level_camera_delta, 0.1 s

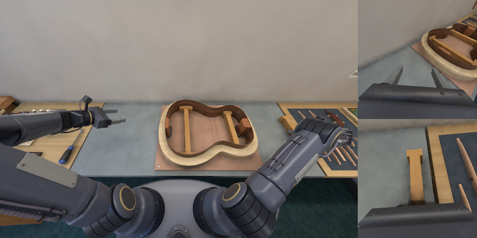R 726 668 417, -1 79 61, 100 0 2, 28. L -310 491 405, 58 57 58, 70 0 -71, 77. Base. Head 0 52. Camera 1544, 0 79 61, 100 0 0

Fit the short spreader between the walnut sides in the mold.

R501497500500500500473 L500500500 B500500500
